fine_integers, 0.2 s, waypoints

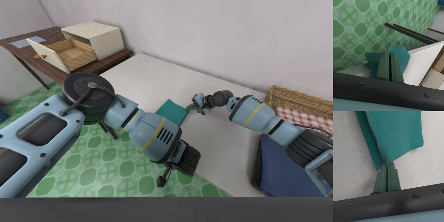R 652 -133 27, 37 57 -73, 40 61 68, 2. L 387 59 27, 39 57 -72, 39 61 69, 2. Base. Head 0 50. Camera 192 0 544, 64 0 -77, 0 -100 0
65203,-13336,2656,7829,26266,10373,155,38650,5897,2735,7791,26106,10455,192,0,0,0,-16,8716

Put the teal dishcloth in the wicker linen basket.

65128,-13390,1867,7833,26271,10383,0,38665,5823,1909,7788,26099,10446,18,-15,-13,2,-15,8721
